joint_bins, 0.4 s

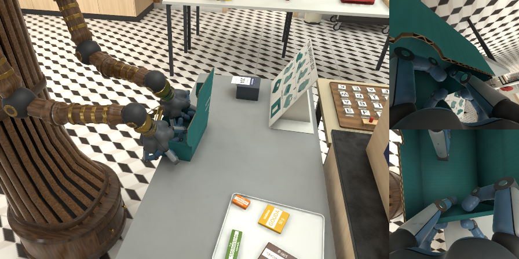R joints -15 7 13 90 24 -80 50, 662 -92 21, 27 44 -86, 67 -72 -16, 17, tips 0 -3 180, 34 0 132, 0 34 132, -34 0 132. L joints -24 15 -3 82 -32 -92 16, 672 118 43, 29 46 -84, -95 21 -22, 11, tips 0 -4 176, 34 0 132, 0 -35 132, -35 0 132. Torso joints 503. Base. Camera 967 -992 841, -18 78 -60, 97 23 0

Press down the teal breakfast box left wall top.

127 129 127 127 127 129 130 33 128 131 127 128 128 128 128 128 128 128 128 128 132 122 135 140 156 138 124 24 128 129 129 128 128 128 128 128 128 128 128 127 128 128 128 128
